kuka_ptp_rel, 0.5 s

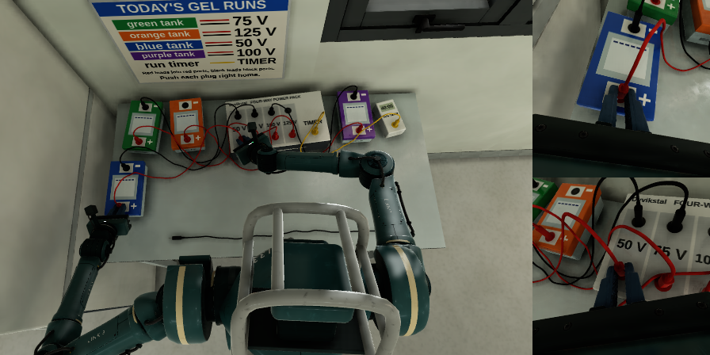R joints 72 6 -100 83 -151 50 69, 540 120 109, 61 39 -69, 54 -84 0, 12. L joints 106 120 -138 112 -119 16 8, 325 522 85, 72 2 -69, 2 -100 -1, 12. Torso joints 456. Base. Camera 60 59 1193, 30 -1 -95, -3 -100 0

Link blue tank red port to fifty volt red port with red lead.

R: PTP_REL {A1 0.06, A2 -0.01, A3 0.13, A4 0.04, A5 0.15, A6 0.11, A7 -0.16}
R: GRIP(0.0)
L: PTP_REL {A1 1.07, A2 -0.44, A3 -1.51, A4 -0.86, A5 -0.56, A6 -0.54, A7 0.32}
L: GRIP(0.0)
SET_torso({t1 0.9})
